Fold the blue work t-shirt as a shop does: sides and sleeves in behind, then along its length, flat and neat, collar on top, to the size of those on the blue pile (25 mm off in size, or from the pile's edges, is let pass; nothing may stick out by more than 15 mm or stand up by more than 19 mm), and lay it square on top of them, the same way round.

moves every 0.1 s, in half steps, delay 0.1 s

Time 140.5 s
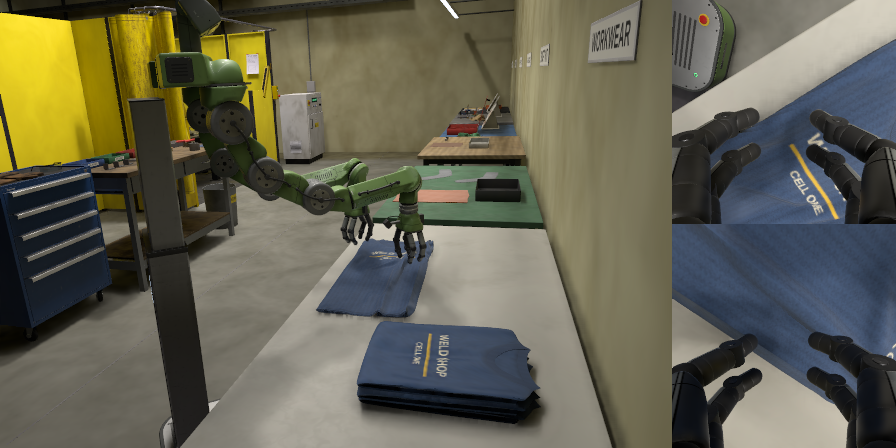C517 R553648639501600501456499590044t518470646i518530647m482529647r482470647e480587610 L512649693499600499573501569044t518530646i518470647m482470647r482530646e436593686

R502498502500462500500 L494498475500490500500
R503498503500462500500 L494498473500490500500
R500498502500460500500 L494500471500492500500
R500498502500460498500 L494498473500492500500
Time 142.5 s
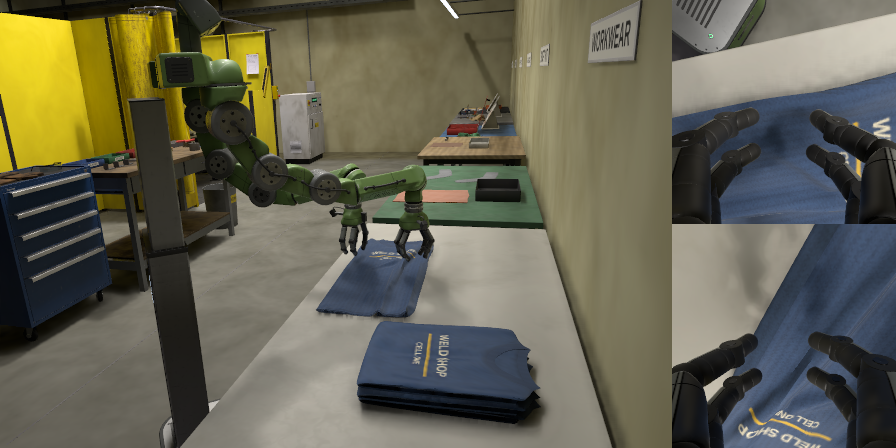C517 R557648641500600501405501468044t518470646i518530647m482529647r482470647e485581613 L509649667500600501548500588044t518530646i518470647m482470647r482530646e432596675

R500498502500462500500 L494500483498492500500
R500496502500462498500 L497500484500492500500
R500496502500460498500 L495498485500492500500
R498498500498460500500 L495498487500492500500
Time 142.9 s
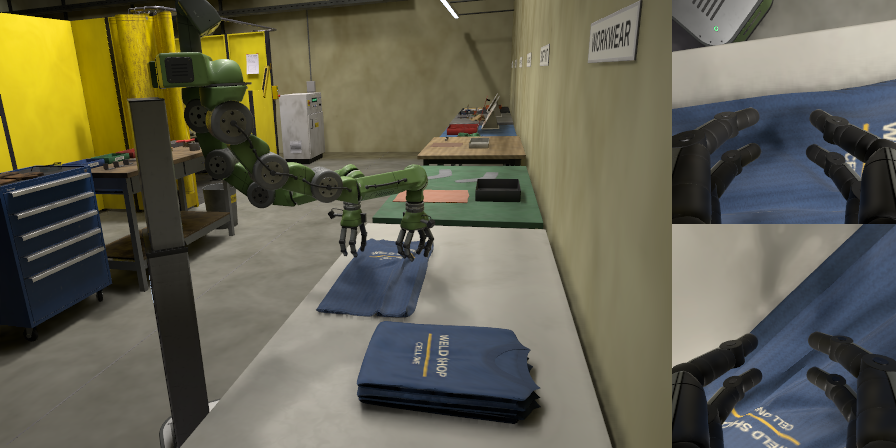C517 R558647642500600501418501443044t518470646i518530647m482529647r482470647e486579613 L508649663500600500542500591044t518530646i518470647m482470647r482530646e432596674

R498498500500462500500 L495498487500492500500
R498498502500462500500 L495498489500492500500
R498498500500462500500 L496498491500492498500
R498498502500462500500 L498498492500492498500
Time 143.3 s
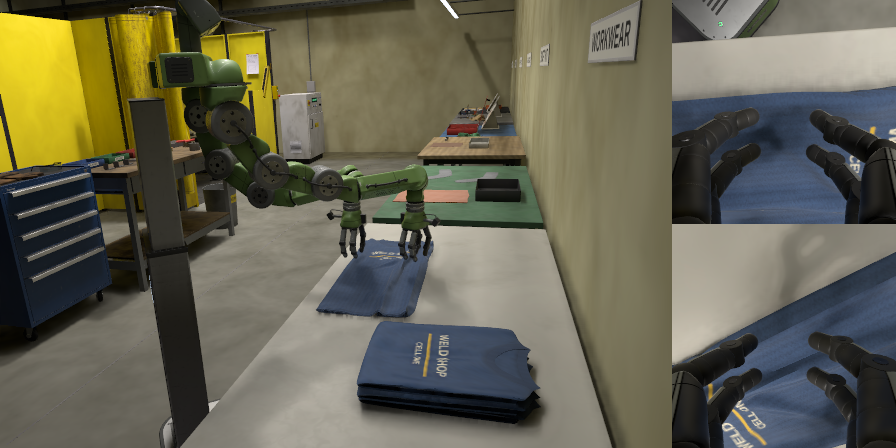C517 R559648642500600500438500422044t518470646i518530647m482529647r482470647e486578613 L508649660499600500537500593044t518530646i518470647m482470647r482530646e432596673

R498500500500464500500 L496500493500492500500
R498502500500466500500 L496502493500492500500
R498506500500474500500 L497506495500494500500
R498510500500480498500 L497508497500496500500
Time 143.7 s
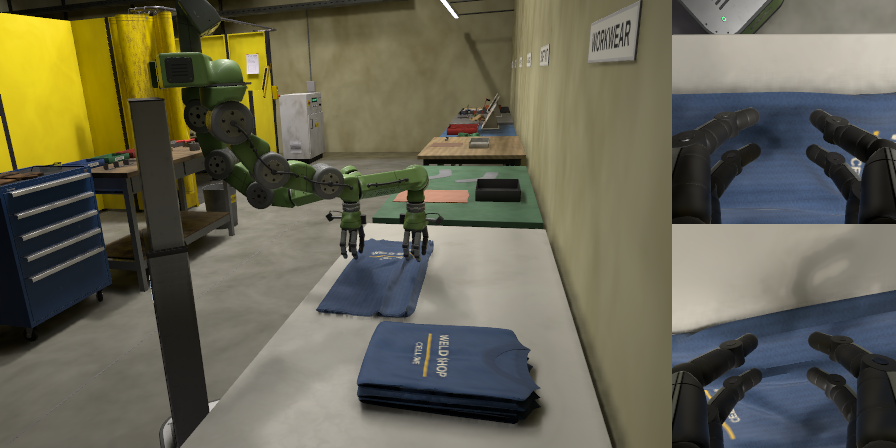C517 R559648642500600500461500408044t518470646i518530647m482529647r482470647e487577614 L507649658500600500531500595044t518530646i518470647m482470647r482530646e432597672

R498512500500486498500 L497512497500496500500
R496516501500490500500 L498516498
R498518500 L498518500
R496522501 L496520501
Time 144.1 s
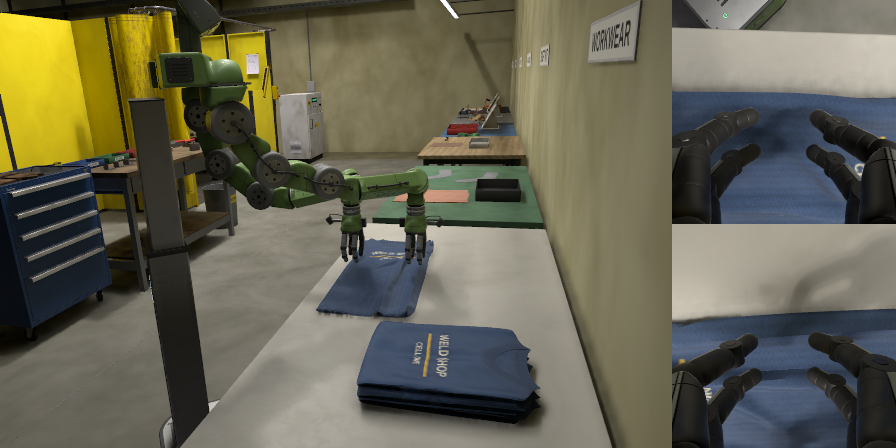C517 R559651642500600500472500404044t518470646i518530647m482529647r482470647e488577614 L507652657500600500528500596044t518530646i518470647m482470647r482530646e432597672

R498520500 L496520501
R496520501 L498520500
R496520499 L498518500
R496516501 L498516502
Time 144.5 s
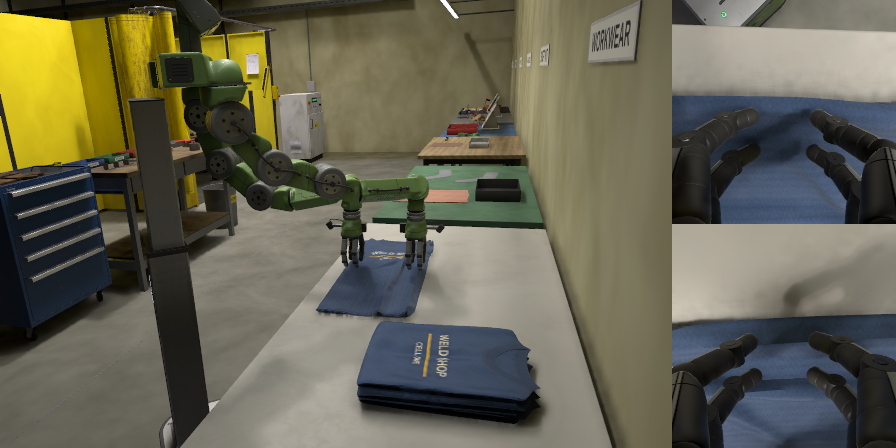C517 R559656642500600500472500404044t518470646i518530647m482529647r482470647e488577614 L507657657500600500528500596044t518530646i518470647m482470647r482530646e431598672

R496514501 L498512502
R496512501 L496512501
R498508498 L496508501
R498502498 L498504500
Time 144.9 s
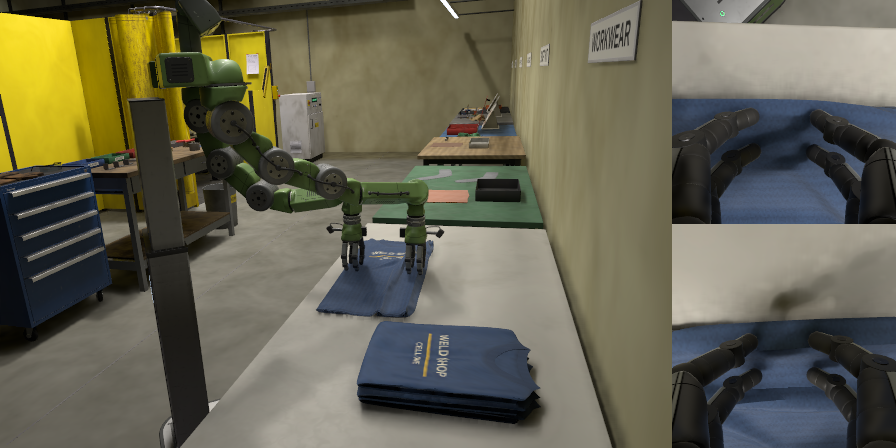C517 R559660642500600500472500404044t518470646i518530647m482529647r482470647e489577615 L507660657500600500528500596044t518530646i518470647m482470647r482530646e431599672

hold
hold
R496498501
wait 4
R496496501 L498498502
hold
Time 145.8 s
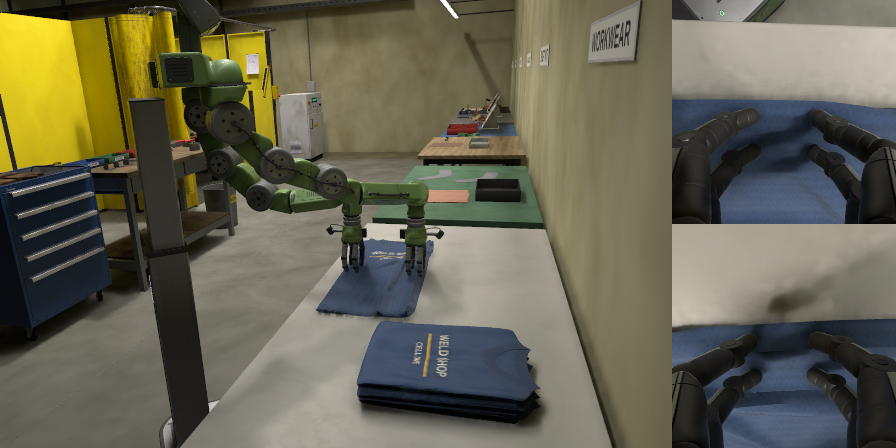C517 R559661642500600500472500404044t518470646i518530647m482529647r482470647e489577615 L507661657500600500528500596044t518530646i518470647m482470647r482530646e431599672

hold
hold
R496500501 L498500500
R496502501 L498502500
R496502499 L496504501
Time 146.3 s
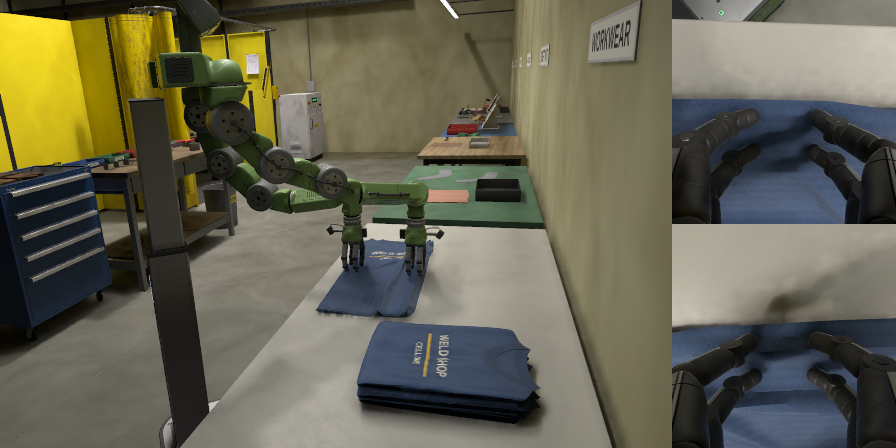C517 R559661643500600500472500404044t518470646i518530647m482529647r482470647e489577615 L508661658500600500528500596044t518530646i518470647m482470647r482530646e431599672

R498500498
R498500498 L498502500
R496500501 L498504500
R496502501
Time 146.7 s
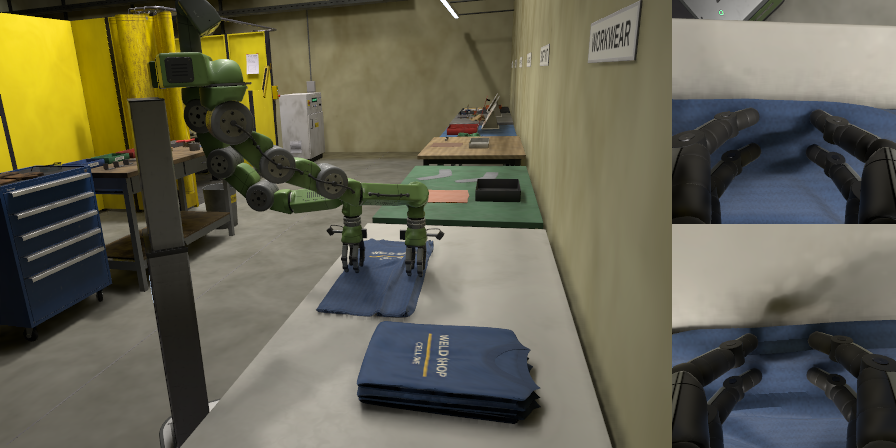C517 R559661642500600500472500404044t518470646i518530647m482529647r482470647e490577615 L508662658500600500528500596044t518530646i518470647m482470647r482530646e431599672

L496504501
R496502499 Lt500500501
L498504502
R496502501m500501500 L498506502
hold
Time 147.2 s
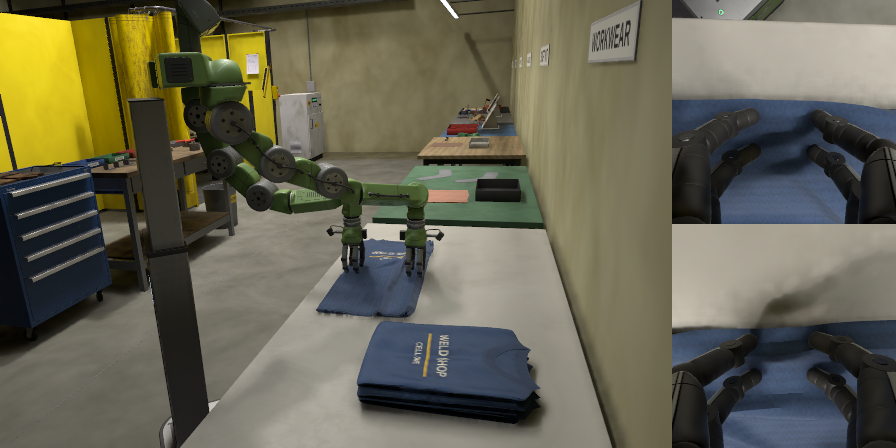C517 R559662642500600500472500404044t518470646i518530647m482529647r482470647e490577615 L508662658500600500528500596043t518530647i518470646m482470646r482530646e432599672

R496504501 L496506501
Ri500501500r500499500 Lt500501500
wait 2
Rm500501500
Lr500501501
hold
Rr500498500 Lm500499501
Li500499501
hold
Rm500501501
R498504498 Lr500501500
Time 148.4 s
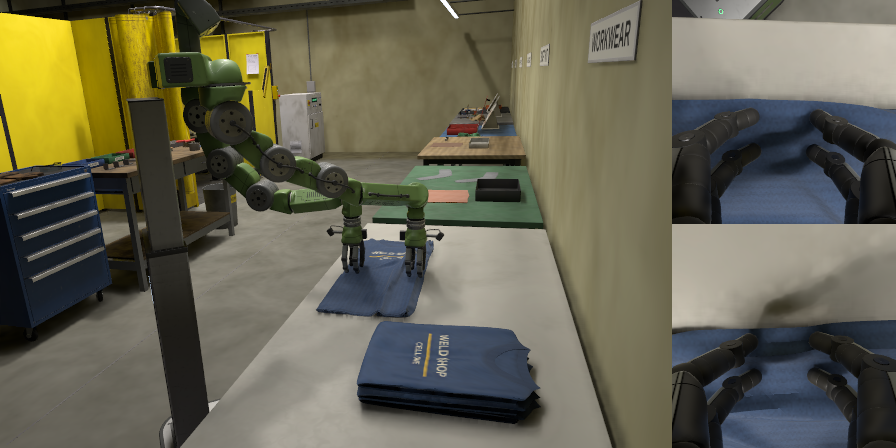C517 R559662643500600500472500404044t518470646i518530647m482530646r482470646e490577615 L508662658500600500528500596043t518530647i518470647m482470647r482530647e432599672

hold
R500504498 Lt500501500m500498500
R502504498r500498501
R502502498
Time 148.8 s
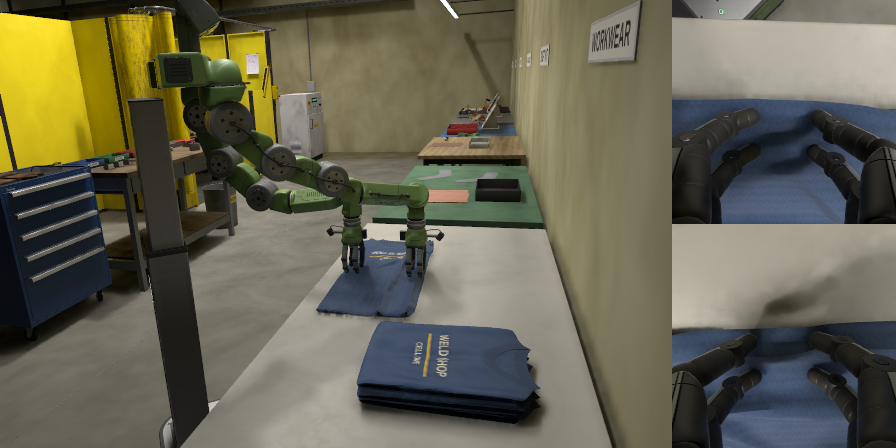C517 R559662643500600500472500404045t518470646i518530647m482530646r482470646e491576615 L508662658500600500528500596043t518530647i518470647m482470647r482530647e432599672

R502502498
R503504497
R503504497
R502504498
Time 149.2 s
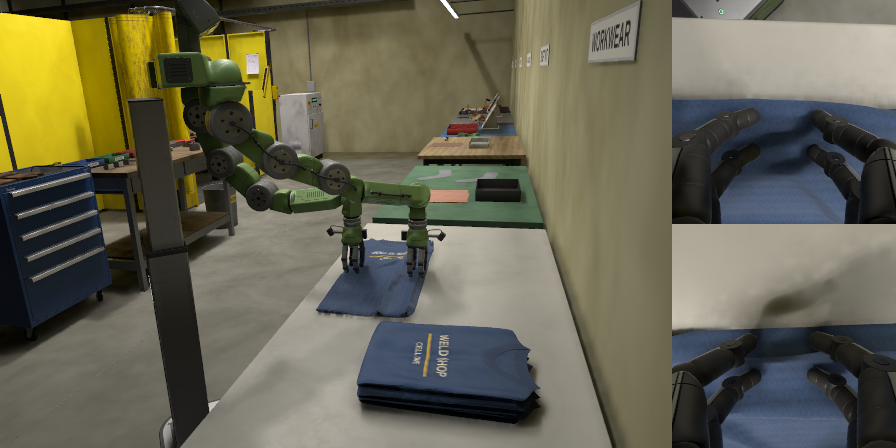C517 R560662642500600500472500404045t518470646i518530647m482530646r482470647e492575616 L508662658500600500528500596044t518530646i518470647m482470647r482530647e432599672

R502504498
R502504498m500502501
R502504498
R502504498
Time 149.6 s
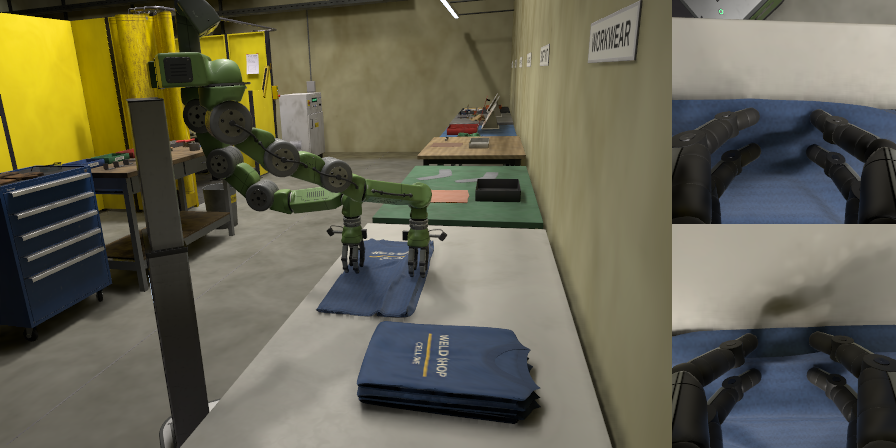C517 R561662642500600500472500404045t518470646i518530647m482530647r482470647e494573616 L508662658500600500528500596044t518530646i518470647m482470647r482530647e432599672

R502504498
R503504497r500499501
hold
R502504498
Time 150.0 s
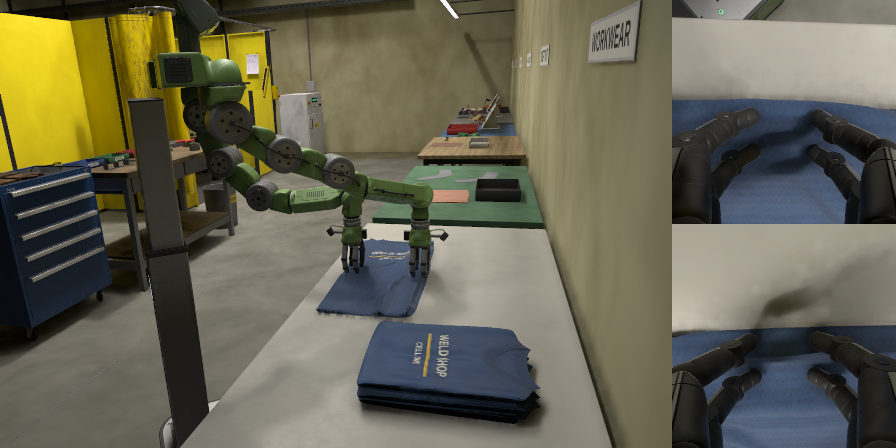C517 R562662642499600500472500404045t518470646i518530647m482530647r482470647e495571616 L508662658500600500528500596044t518530646i518470647m482470647r482530647e432599672

hold
hold
Li500498500
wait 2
Rt500503500i500497500m500497500r500503500 Lt500497500i500503500m500502500r500497500
Rt500505500i500495500m500495500r500505500 Lt500495500i500504500m500505500r500495500
Rr500506500
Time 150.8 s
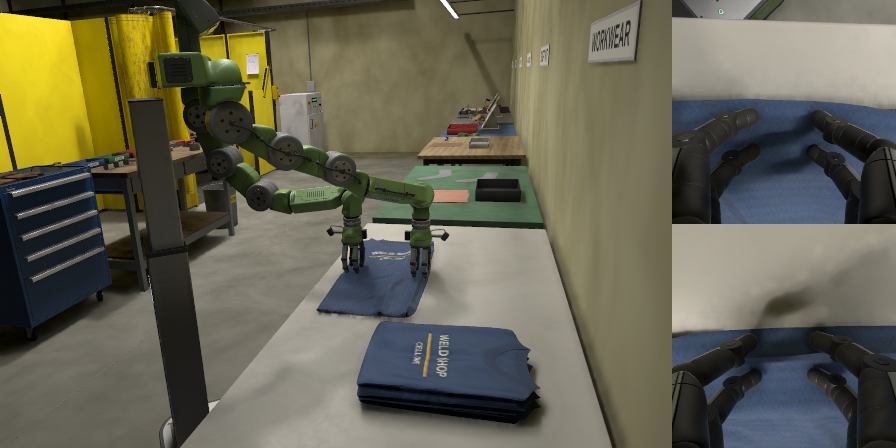C517 R563662642500600500472500404044t518470646i518530647m482530647r482471647e497569616 L508662658500600500528500596043t518530646i518470646m482470646r482530647e432599672

R496506499t500505500i500495500m500495500r500506500 L496508501t500495500i500504500m500505500r500495500
Rt500505500i500495500m500495500r500506500 Lt500495500i500504500m500505500r500495500
Rt500505500i500495500m500495500r500505500 L496506501i500504500m500505500r500495500
Rt500505500i500495500m500495500r500505500 Lt500495500i500504500r500495500
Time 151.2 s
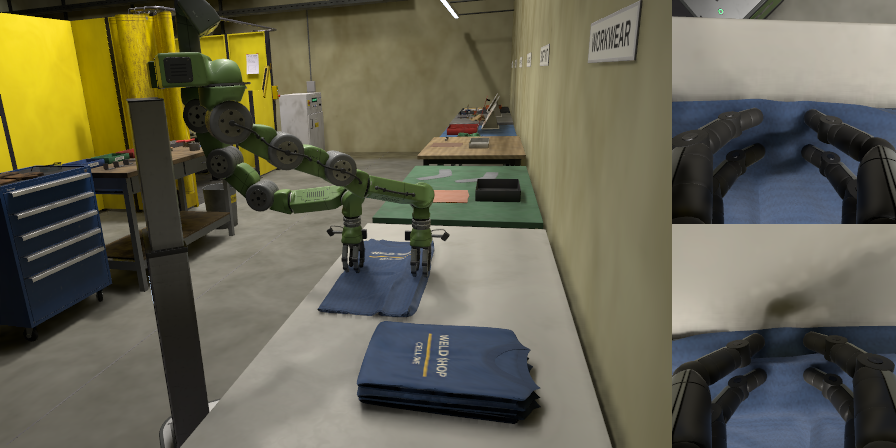C517 R563662642500600500472500404032t518477646i518524647m482526647r482476647e497568616 L508662658500600500528500596034t518524646i518474646m482475646r482524646e432599672

Rt500505500i500495500m500495500r500505500 Lt500495500i500504500m500505500r500495500
Rt500505500i500495500m500495500r500505500 Lr500495500
Rt500505500i500495500m500495500r500505500 Lt500495500i500504500m500504500r500495500
Rt500505500i500495500m500496500r500505500 Lt500495500m500504500r500495500
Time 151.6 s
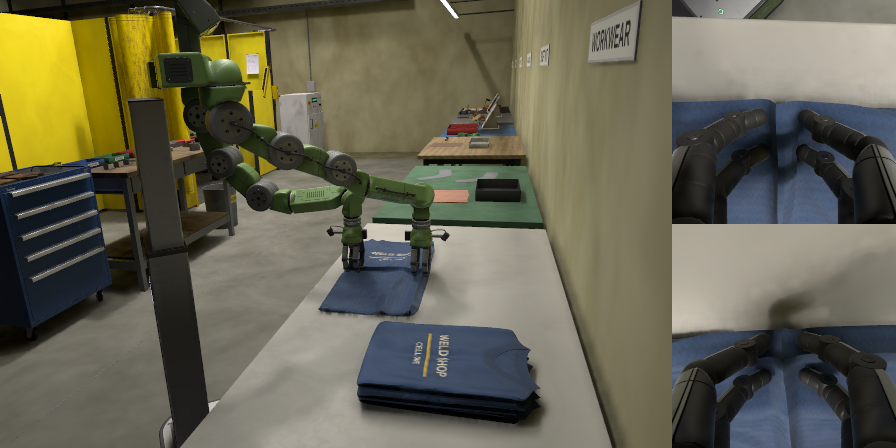C517 R563662642500600500472500404021t518483647i518519647m482521646r482481646e497568616 L508662658500600500528500596024t518519646i518478646m482480646r482519646e432599672

Rt500505500i500495500m500496500r500505500 L496508501i500503501m500504500r500495500
Rt500505500i500495500m500496500r500505500 Lt500495500i500503501m500504500r500495500
Rt500505500i500494500m500496500r500505500 Lt500495500i500504500m500505500r500495500
Rt500505500i500494499m500496500r500505500 L497506503t500495500i500505500m500505500r500495500
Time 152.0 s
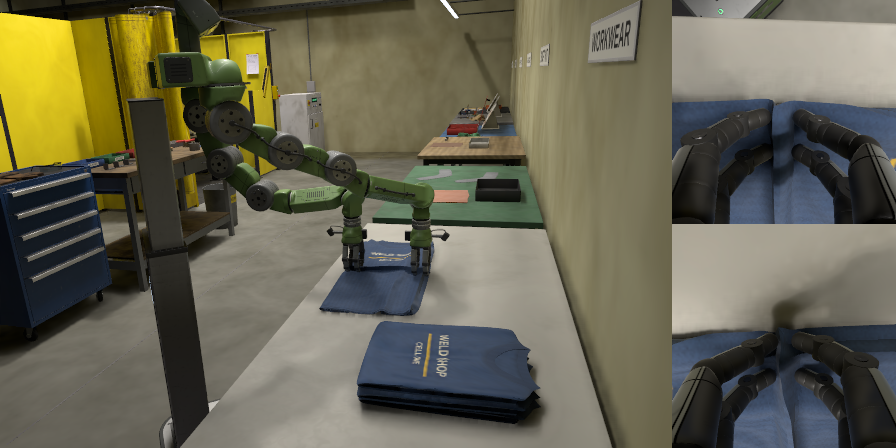C517 R563662642500600501472500404010t518489647i518514647m482517646r482485646e497568616 L508662658500600500528500596017t518514647i518481646m482483646r482515647e432599672

Rt500505500i500494499m500496500r500505500 Lt500495500i500505500m500505500r500494500
Rt500505500i500494500m500496500r500505500 Lt500494500i500505500m500506500r500494500
Rt500505500m500495500r500505500 Lt500494500i500505500r500493500
Rt500506499i500493499r500506500 Lt500493499i500506500m500507499r500492499
